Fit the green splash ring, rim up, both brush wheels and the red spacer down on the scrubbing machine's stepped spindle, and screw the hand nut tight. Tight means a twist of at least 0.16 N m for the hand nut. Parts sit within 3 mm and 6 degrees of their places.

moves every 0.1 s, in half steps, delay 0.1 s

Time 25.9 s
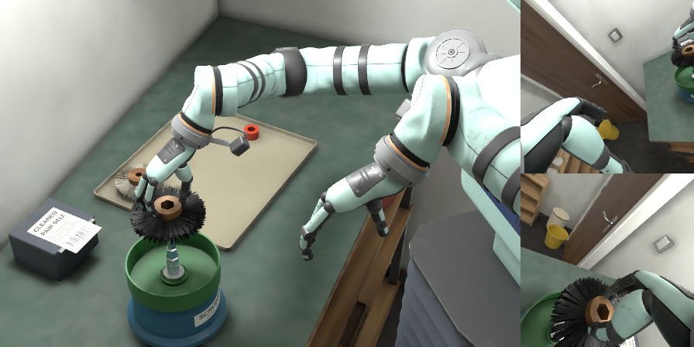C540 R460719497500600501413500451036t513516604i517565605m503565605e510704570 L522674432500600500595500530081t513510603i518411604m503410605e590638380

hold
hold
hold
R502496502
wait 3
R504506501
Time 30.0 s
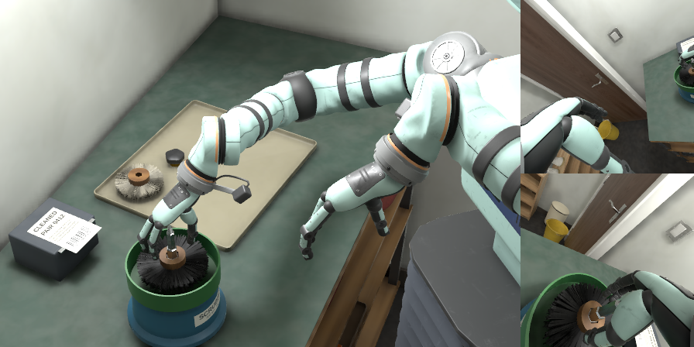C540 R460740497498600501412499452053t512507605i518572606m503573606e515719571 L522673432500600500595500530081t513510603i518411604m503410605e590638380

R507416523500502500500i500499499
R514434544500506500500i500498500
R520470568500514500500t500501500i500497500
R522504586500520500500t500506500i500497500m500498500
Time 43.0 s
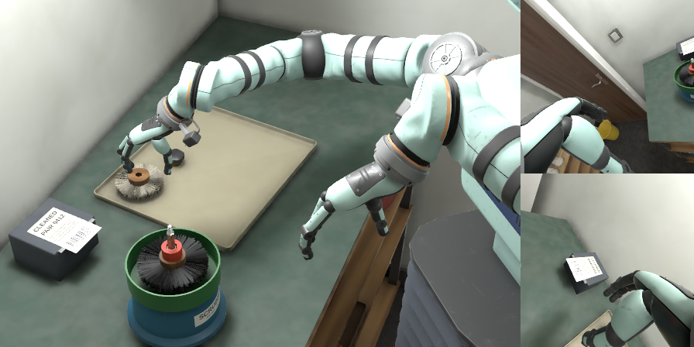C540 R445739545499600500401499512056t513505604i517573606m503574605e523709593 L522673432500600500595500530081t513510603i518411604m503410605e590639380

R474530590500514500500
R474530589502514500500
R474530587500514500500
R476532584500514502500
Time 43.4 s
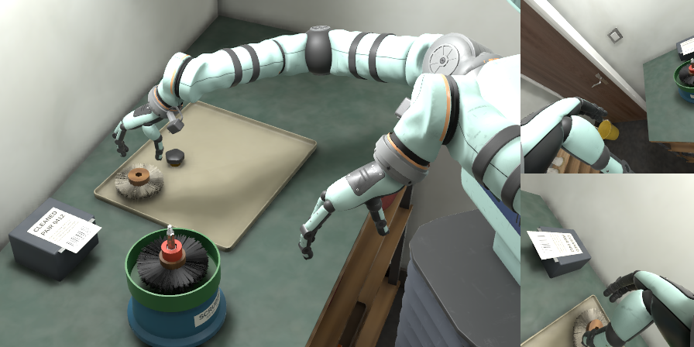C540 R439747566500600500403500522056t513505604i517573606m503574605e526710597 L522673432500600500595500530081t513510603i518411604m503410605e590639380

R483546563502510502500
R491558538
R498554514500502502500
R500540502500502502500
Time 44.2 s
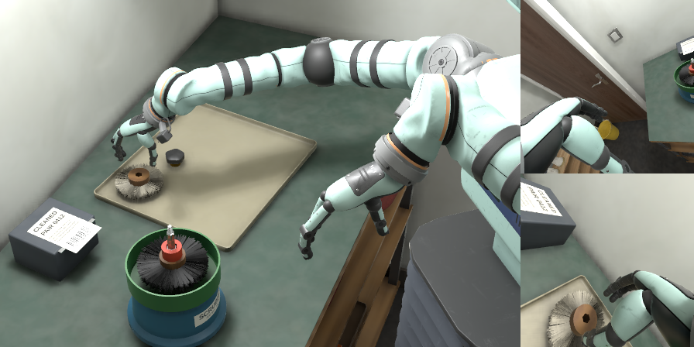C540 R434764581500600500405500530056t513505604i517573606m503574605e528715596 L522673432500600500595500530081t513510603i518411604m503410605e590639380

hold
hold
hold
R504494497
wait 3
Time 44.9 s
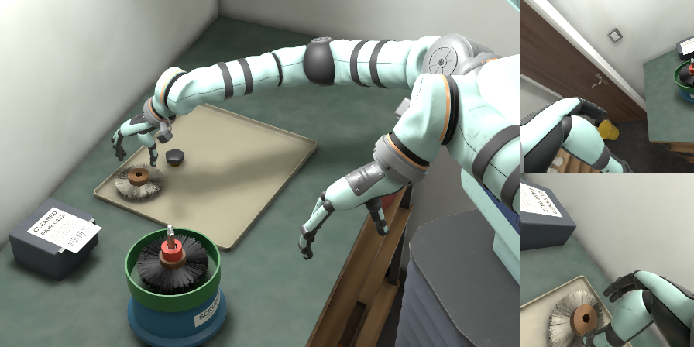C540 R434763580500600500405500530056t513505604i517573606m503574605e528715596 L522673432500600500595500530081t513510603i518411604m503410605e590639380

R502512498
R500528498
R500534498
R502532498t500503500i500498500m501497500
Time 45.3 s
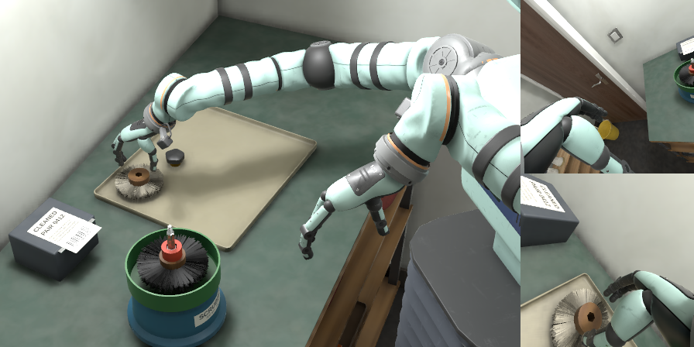C540 R434768580500600500405500530056t513505604i517573606m503574605e528717595 L522673432500600500595500530081t513510603i518411604m503410605e590639380

R504526497500500500500t500509500i500493500m501492500
R504522497t500512500i500489500m500488500
R504510499t500503500i500496500m500496500
Rt500509499i500495499m500498499
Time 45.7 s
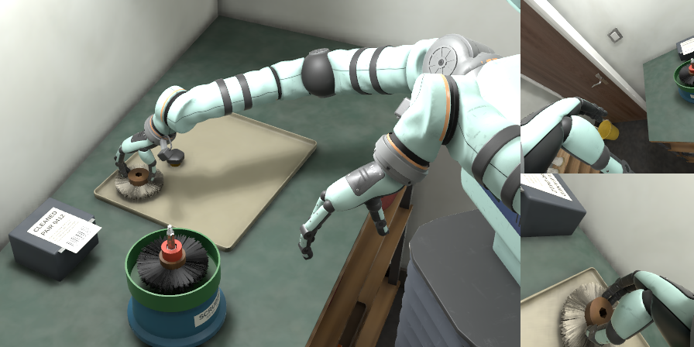C540 R434774580500600500405500530040t513513605i517566606m503565605e528720593 L522673432500600500595500530081t513510603i518411604m503410605e590639380

Rt501522495i500488497m500494498
Rt503535489i500479495m500489497
Rt503534488i499479495m500488497
Rt502529491i499480495m501487497
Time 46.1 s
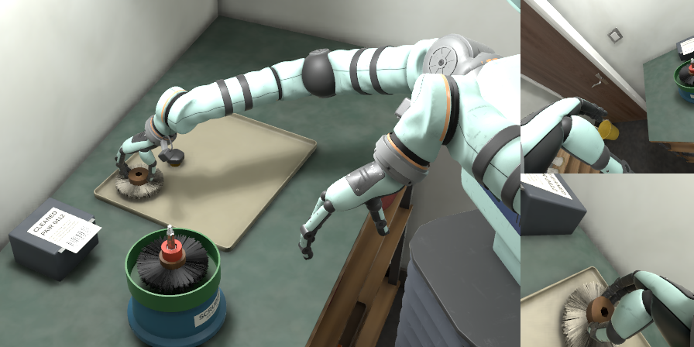C540 R434774580500600500405500530036t513516604i518564605m503566605e528720593 L522673432500600500595500530081t513510603i518411604m503410605e590639380

Rt502525493i499483496m501488497
hold
R502492498t502523494i499485497m500489498
R502474498t502522494m500490498
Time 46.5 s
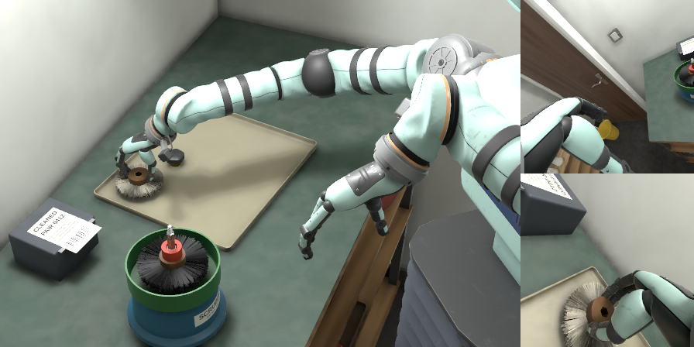C540 R434774580500600500405500530036t513516604i518564605m503565605e528720593 L522673432500600500595500530081t513510603i518411604m503410605e590639380

R502452500500498500500t501521495i499486498
R502426500500492500500t501520495i499487498
R503408495500486500500t501521495
R508406485500482500500t501523494i499485497
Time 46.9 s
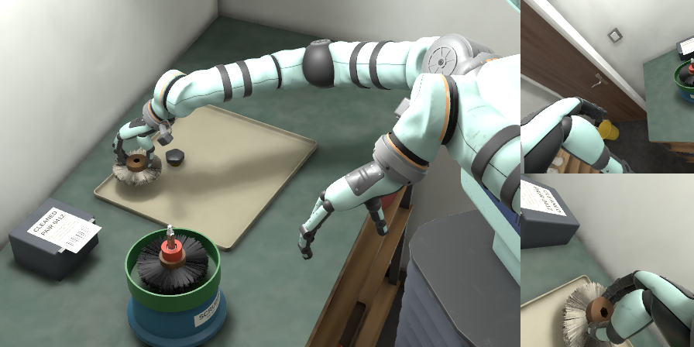C540 R434760580500600500403500525037t513515605i518564605m503565605e528714596 L522673432500600500595500530081t513510603i518411604m503410605e590638380

R514414470500480500500t501526492i499483496m501489497
R517428449500476500500t502527492
R523442434500472498500i500482496
R527448421500470498500t502528491m501488497
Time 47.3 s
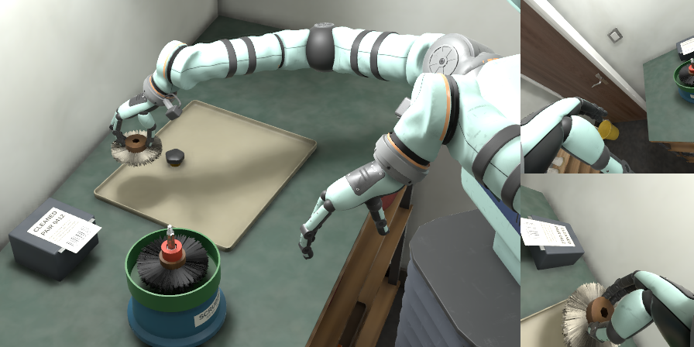C540 R436746572500600500400500510036t513516604i517564605m503565605e528709599 L522673432500600500595500530081t513510603i518411604m503410605e590639380

R528448415500470500500
R530448413498472500500t502527492
R532448411498472498500t502526492i498483496
R532446411500470498500
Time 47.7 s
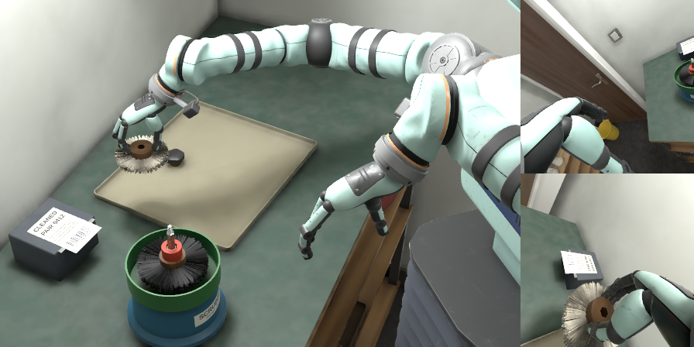C540 R442736554500600500401500488036t513516604i519564605m503565605e526706598 L522673432500600500595500530081t513510603i518411604m503410605e590639380

R530446411500470500500t502524493i499485496m500490497
R530448411498472500500t501523494i499486497
R530450411498470498500
R530456415500470498500
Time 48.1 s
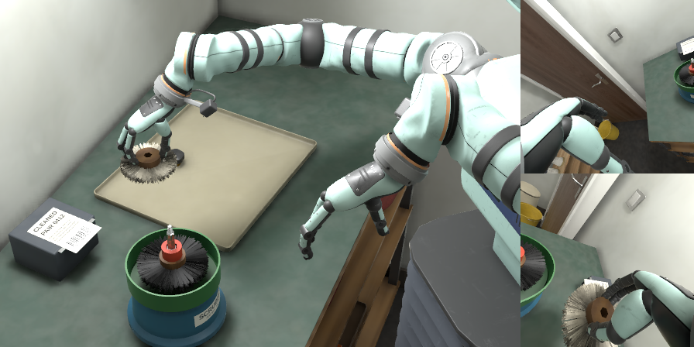C540 R448725534500600500406500466036t513515604i518564605m503565605e521703593 L522673432500600500595500530081t513510603i518411604m503410605e590638380

R529466417500472500500
R530478413498474500500
R533486408498476500500t502525494i500485497
R533494408500476500500
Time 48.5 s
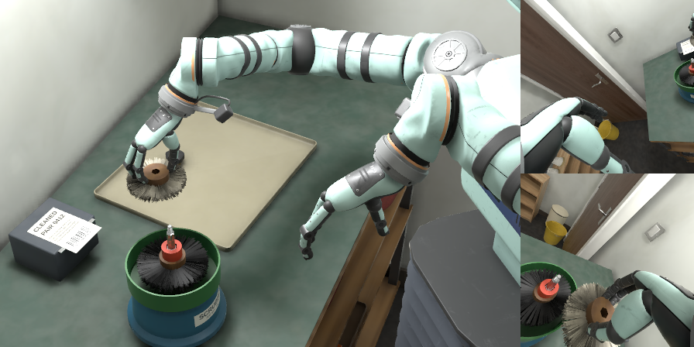C540 R454720515500600501415501447036t513515604i517564605m503565605e515702584 L522673432500600500595500530081t513510603i518411604m503410605e590638380

R530500415500476500500
R523502436498482500500
R516500457498488500500
R509498480t501524493i499486497
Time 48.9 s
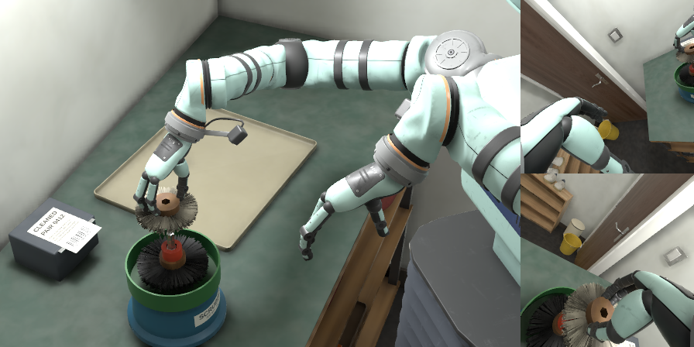C540 R460720498500600501424500435036t513515605i518564605m503565605e511703574 L522674432500600500595500530081t513510603i518411604m503410605e590638380

R505496495
hold
Rt502526492i499484496m501490497
Rt502528492i499483496m501489497
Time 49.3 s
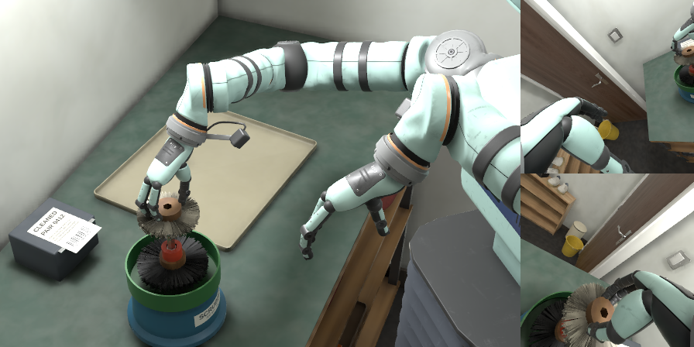C540 R460720497500600500425500434036t513515604i518564605m503565605e510703573 L522673432500600500595500530081t513510603i518411604m503410605e590638380

Rt502528491
R502498502
Rt502527492
Ri499484496
hold
Rt502525493i499485497m501490498
hold
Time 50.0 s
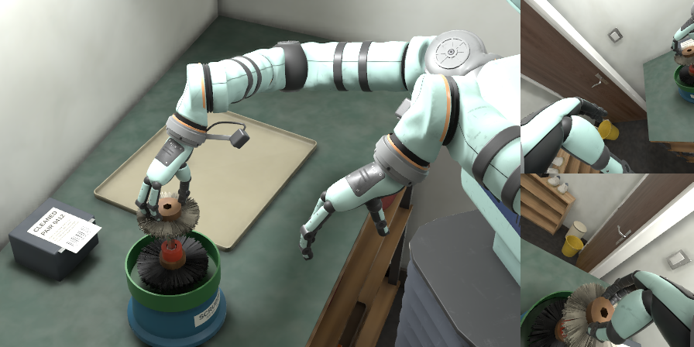C540 R460720497500600500425500434036t513515604i518564605m503565605e510703573 L522673432500600500595500530081t513510603i518411604m503410605e590638380

R502502502500498500500t501524494i499486497
R504510501t501523494
R504516499
R502518500
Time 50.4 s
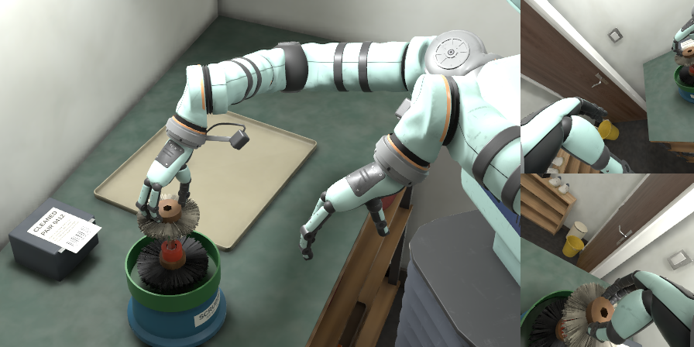C540 R460722497500600500426500433037t513515604i518564605m504565605e511704573 L522673432500600500595500530081t513510603i518411604m503410605e590638380

R502518502
R504518501
R504520499
R502524500e505522493
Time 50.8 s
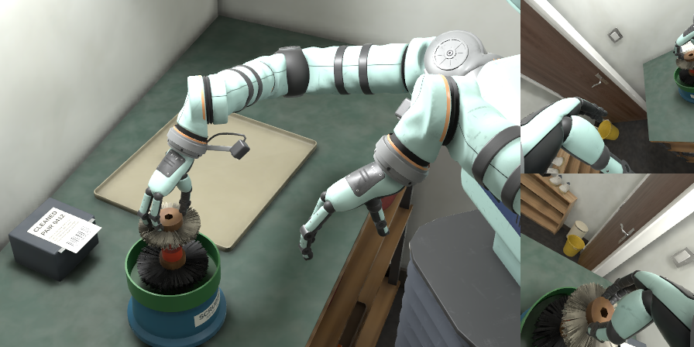C540 R460727497500600500426500433037t513515604i518564605m504565605e511707574 L522673432500600500595500530081t513510603i518411604m503410605e590638380

R502526500
R502524500
R502516502
R504506499
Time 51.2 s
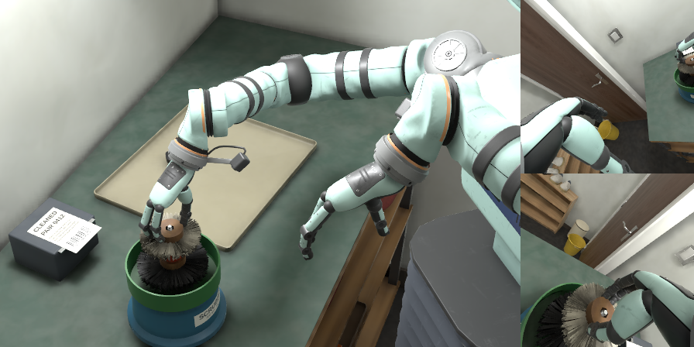C540 R460733497500600500426500433037t513515604i518564605m504565605e513711573 L522673432500600500595500530081t513510603i518411604m503410605e590638380

hold
R502498500
hold
Rt501512498i499493499m500495499
R502498500502500500500t500501500i500499500m500499500
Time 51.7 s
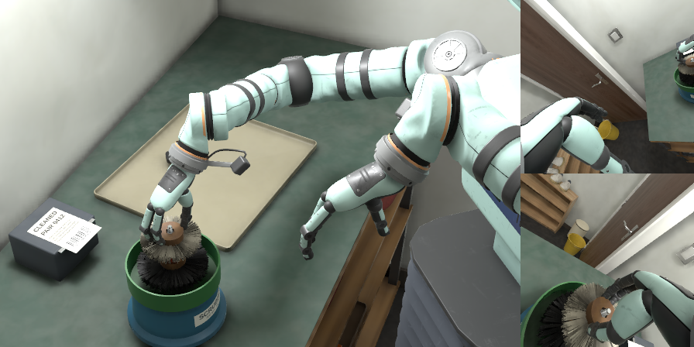C540 R460734497500600500426500433037t513515604i518564605m504565605e513712573 L522673432500600500595500530081t513510603i518411604m503410605e590638380

Rt500499500i500501500m500501500
R502498502500502500500t500499500i500502500m500502500
R502496502t500499500i500502500m500503500
R502494502500502500500t500498500i500503500m500503500
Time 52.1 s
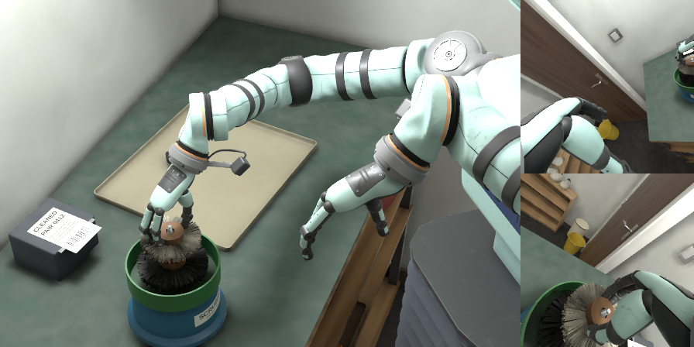C540 R460734497500600501425501434041t513513605i518566605m503567605e513711573 L522674432500600500595500530081t513510603i518411604m503410605e590638380

R502482500t500492500i500507500m500507500
R502460500t500494500i500505500m500504500
R502450516500502500500
R500456540500506500500t500499500
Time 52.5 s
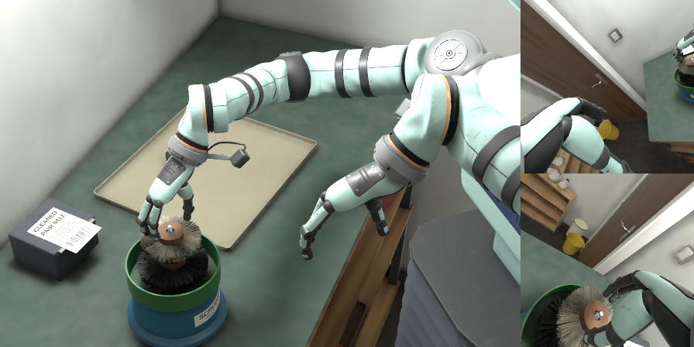C540 R460728497500600501425501434053t513507605i518572606m503572605e512709573 L522673432500600500595500530081t513510603i518411604m503410605e590638380

R495480567500510500500
R495508590500512500500t500501500
R494526602500512500500
R493530604500514500500e543514563
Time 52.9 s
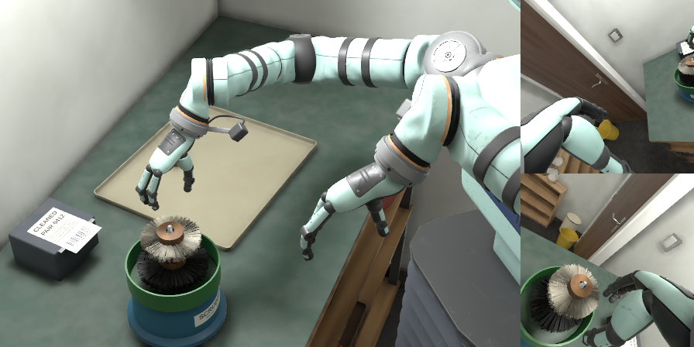C540 R459727514500600501420500440053t513506605i518572605m503572605e516706583 L522673432500600500595500530081t513510603i518411604m503410605e590638380

R492530602500514500500
R492532602500514500500
R492532602502516500500
R492530600502516500500
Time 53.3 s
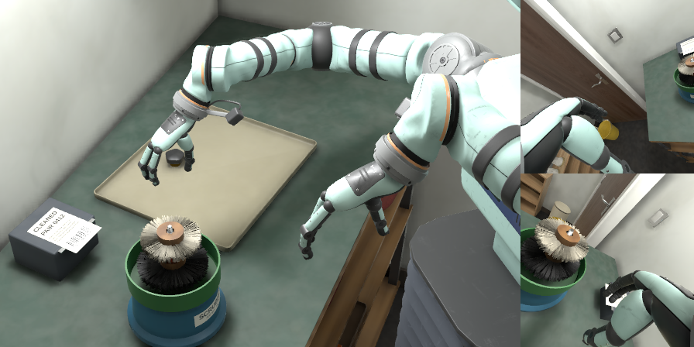C540 R457735537500600500414500449052t513507605i518572605m503572605e527708598 L522673432500600500595500530081t513510603i518411604m503410605e590638380

R492530600500514500500
R492530602500514500500e541506533
R492530602502514502500
R494532602502514502500
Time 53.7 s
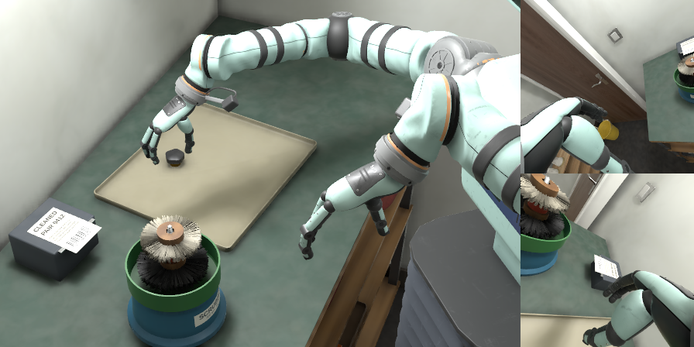C540 R455742560500600500409500459052t513507605i518572605m503572605e537708607 L522673432500600500595500530081t513510603i518411604m503410605e590638380

R494530602502516500500
R492530600500516500500
R492530600500514500500
R494530600502514502500
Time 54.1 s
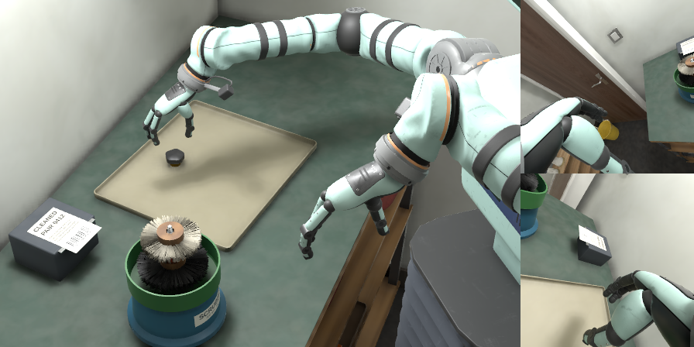C540 R453750583500600499405500470052t513507605i518572605m503572605e544708612 L522673432500600500595500530081t513510603i518411604m503410605e590638380

R496540585502512502500
R497554561502510500500
R499558535502506500500
R499550510
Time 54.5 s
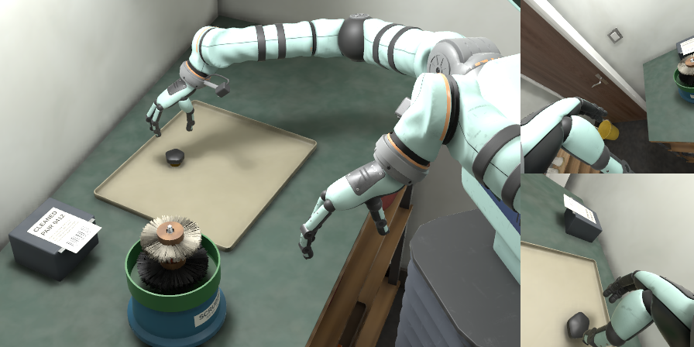C540 R451761600500600500402500478052t513507605i518572605m503572605e546712612 L522673432500600500595500530081t513510603i518411604m503410605e590639380

R502532498
R503510495
hold
hold
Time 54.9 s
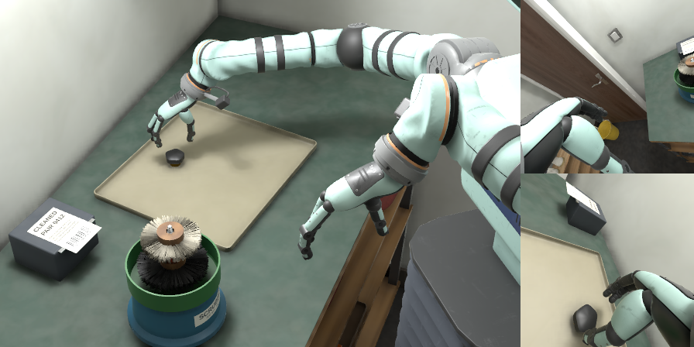C540 R451767601500600500402500478052t513507605i518572605m503572605e546716610 L521673432500600500595500530081t513510603i518411604m503410605e590639380

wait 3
R502496498
hold
R502496498
hold
hold
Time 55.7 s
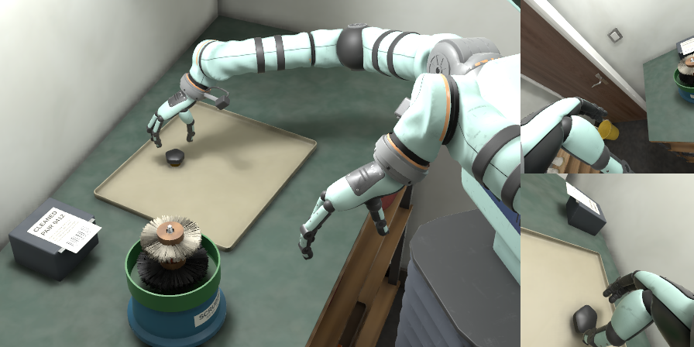C540 R451767600500600500402500478052t513507605i518572605m503572605e546716610 L522673432500600500595500530081t513510603i518411604m503410605e590638380

R502512498
R502528498
R502532498
R504530499t500502500i500498500m500497500
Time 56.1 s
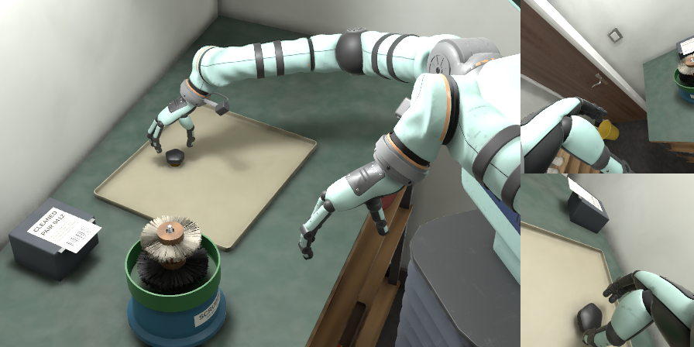C540 R451771600500600500402500478052t513507605i518572605m503572605e546718609 L522673432500600500595500530081t513510603i518411604m503410605e590638380

R504526499t500507500i500492500m500492500
R502520500t500511500i500489500m500488500
R502510498t500501500i500499500m500499500
Rt501510498i500495499m500497499
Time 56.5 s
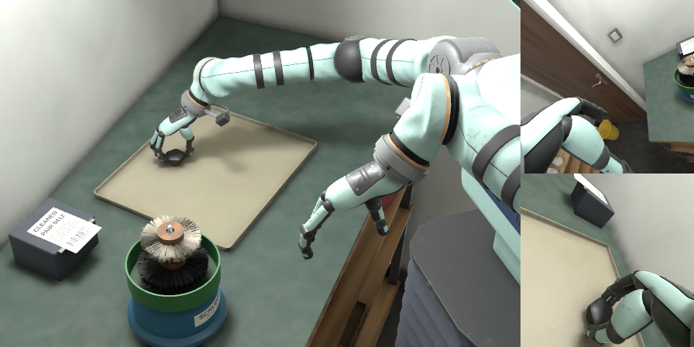C540 R451777600500600500402500478039t513513605i518564606m503564606e545721607 L522673432500600500595500530081t513510603i518411604m503410605e590638380

Rt502523494i499486497m500493498
Rt503535488i499477494m501487496
Rt503534488i499477493m501487496
Rt503535486i499475492m501484495
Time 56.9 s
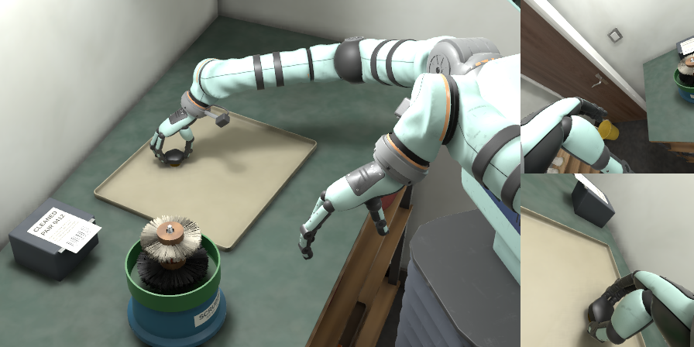C540 R451778600500600500402500478034t513517604i518563605m503564605e545722607 L522673432500600500595500530081t513510603i518411604m503410605e590638380

hold
Rt503535487
R504492499t502530489i500478494m500487496
R504472499t501523493i500484496m500490497
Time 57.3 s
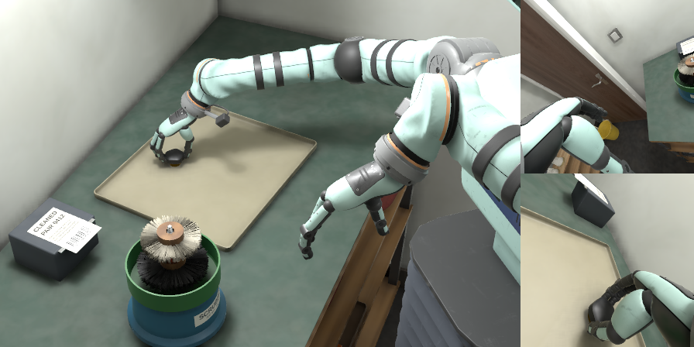C540 R451778600500600500402500478034t513516604i517563605m503563605e545722607 L522673432500600500595500530081t513510603i518411604m503410605e590638380

R502446498t501519495i500487497m500491498
R502420498500488500500t501518496i499489498m501492498
R503402495498476500500t501517496
R505408479498472500500t501520495i499488497
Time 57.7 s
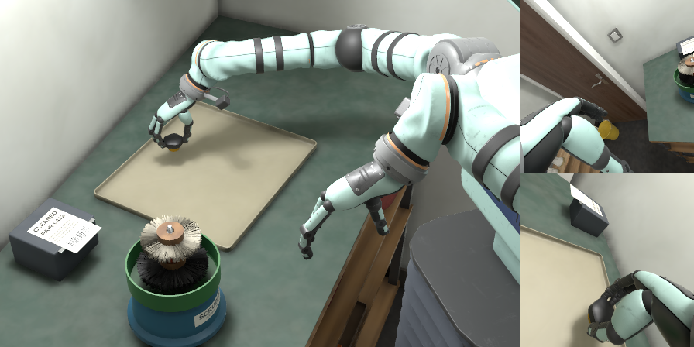C540 R451765600500600500404500472035t512515604i518563605m503563605e546716610 L522673432500600500595500530081t513510603i518411604m503410605e590638380

R507422461500472500500t502525493i499484496m500490497
R508440440500470500500t503533489i499479494m500487497
R507454424498464500500t504536487i499477493m501486496
R510460412498462500500i499477493m501485496
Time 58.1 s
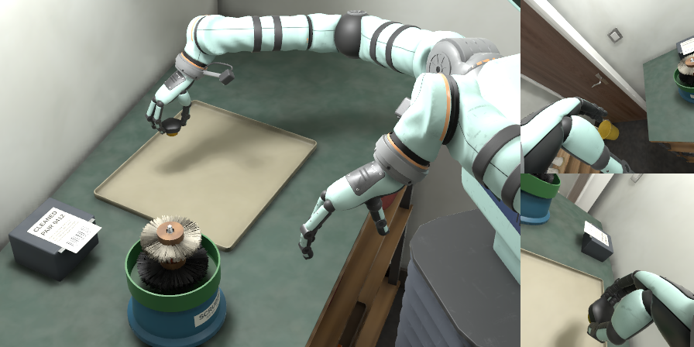C540 R452750590500600500413500452034t513516604i518562605m503563605e544709612 L522673432500600500595500530081t513510603i518411604m503410605e590638380

R513458403500462500500t504535487i499478493
R512458401500462500500t503532489i498480494m501487496
R512458399498460500500t503528491i498483495m501488496
R512458399498460500500t502525493i499485496m501490497
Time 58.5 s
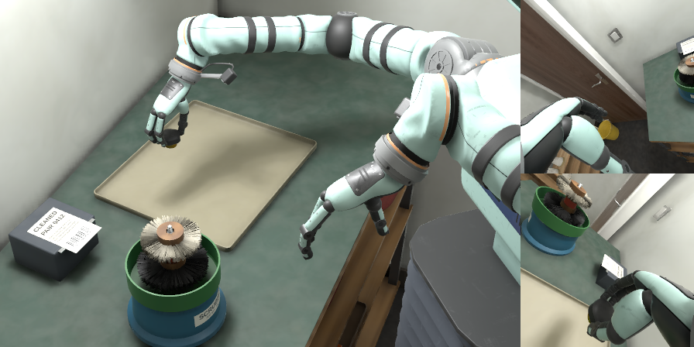C540 R454742569499600500430500428034t513516604i518562605m503563605e539708608 L522673432500600500595500530081t513510603i518411604m503410605e590638380

R512458399498462500500t502523494i499486497
R512458399498462500500t501522494i499487497m500491497
R512456399500462500500t501521495i499488497m500491498
R512456399500462500500t501520495
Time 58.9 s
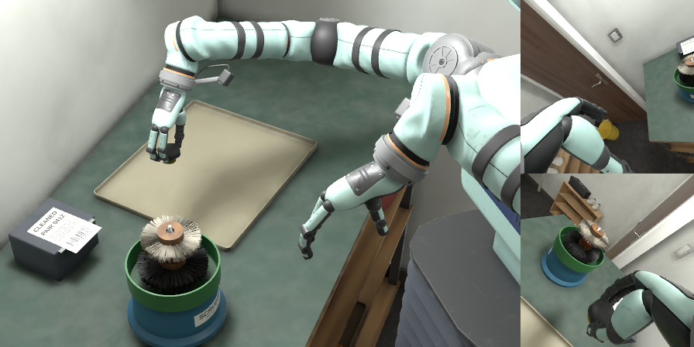C540 R456733547499600499454499411035t513515604i518562605m503563605e529707601 L522673432500600500595500530081t513510603i518411604m503410605e590638380

R512458401498462500500m501492498
R511462408498462500500t501517496i499490498m501493498
R510466416500462500500t501519496i499489498m501492498
R511474420500468500500t501521495i499487497m500491497
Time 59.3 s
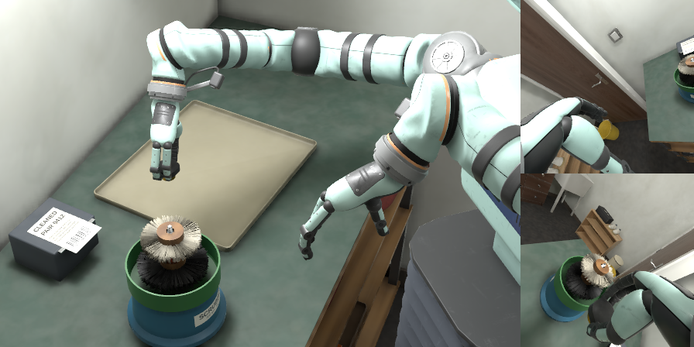C540 R457725526500600499482499402035t513515604i518562605m503563606e519705589 L522673432500600500595500530081t513510603i518411604m503410605e590638380

R511482418498472500500t502526493i499484496m500490497
R511490409498470500500t501524494i499485497
R513498407500470500500t502526493i500485496m501490497e472504417
R511502424500476502500t502528492i500483496m501489497
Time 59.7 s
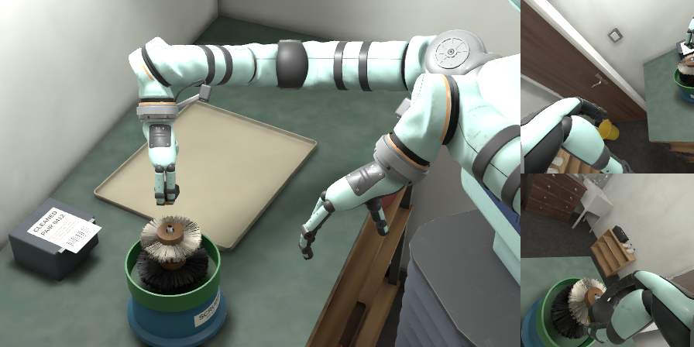C540 R459723507500600499506499400035t513515604i518562605m503563605e510703574 L522673432500600500595500530081t513510603i518411604m503410605e590638380

R507502449498484502500t502531491i499481495m501488497
R505498475498492500500t502531490m501488496
Rt502528492i499484496m501489497
Rt501520495i499488497m501491497
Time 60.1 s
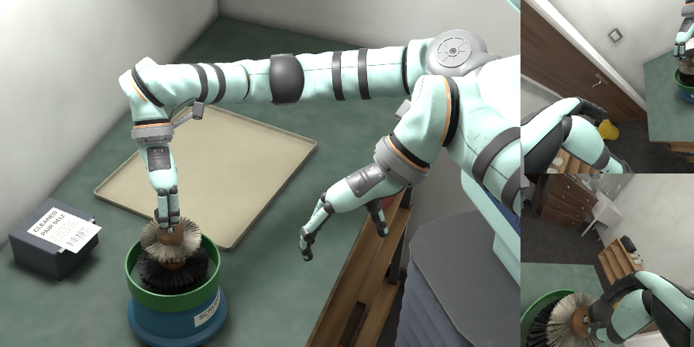C540 R460723497500600499516499401034t513515604i518562605m503563606e507703563 L522674432500600500595500530081t513510603i518411604m503410605e590638380

Rt501518496i499489498m501492498
Rt501517496i499490498
Rm501493498
Ri499490498
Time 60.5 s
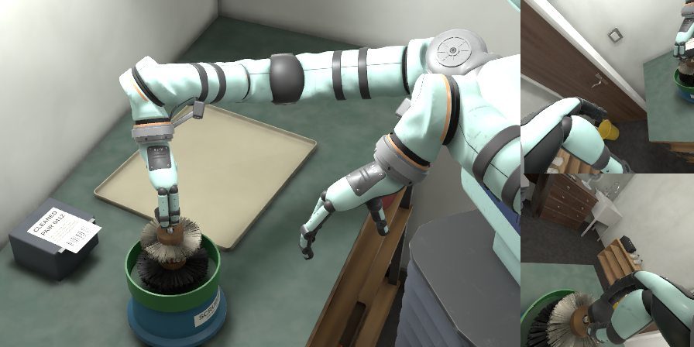C540 R460723498500600498516498401035t513515604i518562605m503563606e507703563 L522673432500600500595500530081t513510603i518411604m503410605e590638380

R504498501t501520496i499489498m500492498
Rt501522495i499487497m500491498
Rt501524494i499486496m500490497
Rt501523494
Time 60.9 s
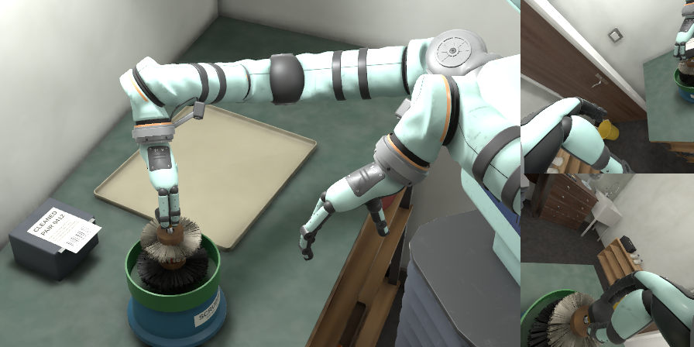C540 R460724498500600498516498401035t513515604i518562605m503563606e508704563 L522673432500600500595500530081t513510603i518411604m503410605e590638380

Ri499487497
R502500500500500502500
R504508501498500502500
R504512501498500502500
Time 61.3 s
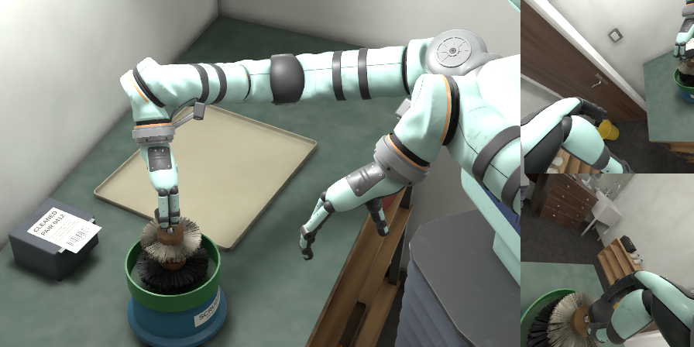C540 R460724497499600498516498401035t513515604i518562605m503563605e508704563 L522673432500600500595500530081t513510603i518411604m503410605e590638380

R504512501
R504508499
hold
R502498500500516500500
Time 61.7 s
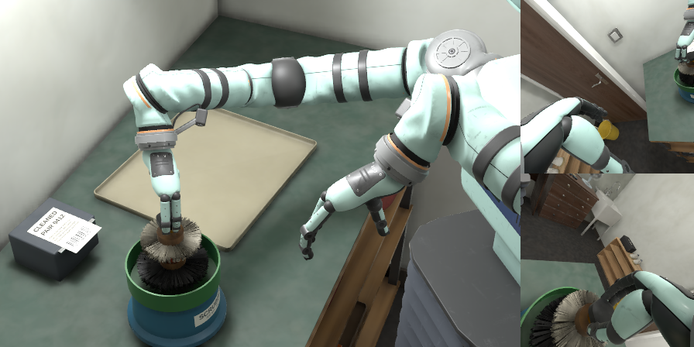C540 R461727498499600498516498401035t513515604i518562605m503563606e508706564 L522673432500600500595500530081t513510603i518411604m503410605e590638380

R502498500500542500500
R502498500500570500500t501524494i499486497m501490497
R500498498500594500500
R500498498500604500500t501527493i499484496m501489497e511498533
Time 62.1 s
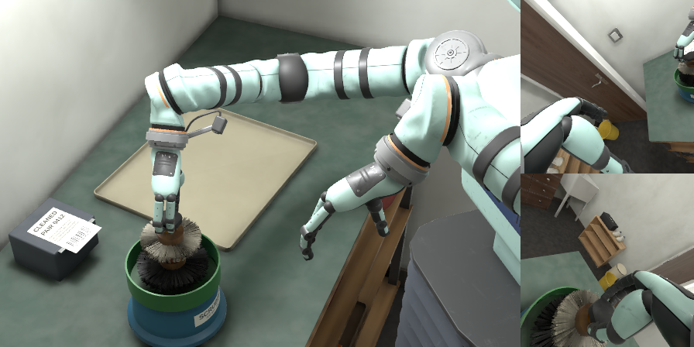C540 R460727497498600500466499406035t513515604i518562605m503563605e511707572 L522673432500600500595500530081t513510603i518411604m503410605e590638380

R500498500500606500500t502529491i499482495m501488496
R500500498500608500500t502530491
R500498500500608500500t502529491e486482472
R500498500498608498500t502528491i499483495
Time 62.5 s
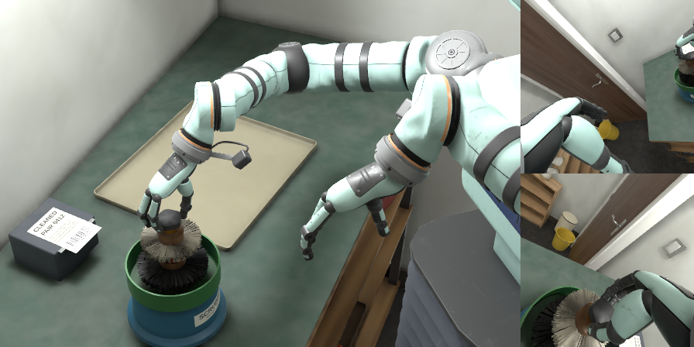C540 R460727497499600501413499451034t512516604i518562605m503563605e511705574 L522673432500600500595500530081t513510603i518411604m503410605e590638380

R498498502500610498500t502527492
R500498502500608500500
R500498502502608500500t502526493i499484496m501489497
R502498502502598500500e483420426
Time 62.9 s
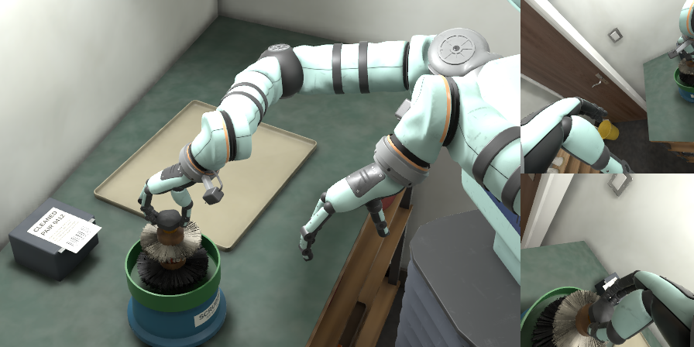C540 R459727497500600500405500532034t512516604i518562605m503563605e506698561 L522674432500600500595500530081t513510603i518411604m503410605e590638380

R502498502500582500500e491402437
R503496504500558500500t502525493i499485496m500489497
R505496503500526500500
hold
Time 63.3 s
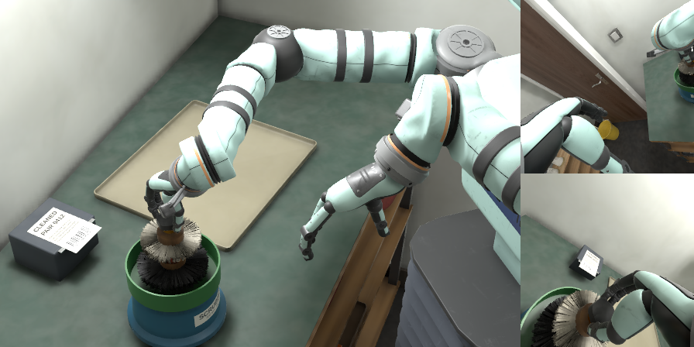C540 R459727497499600500435499576034t512515604i518562605m503563605e504681548 L522674432500600500595500530081t513510603i518411604m503410605e590638380

hold
hold
Rt501513498i499492499m500494499e499492494
Rt499500500i500499500m500500501
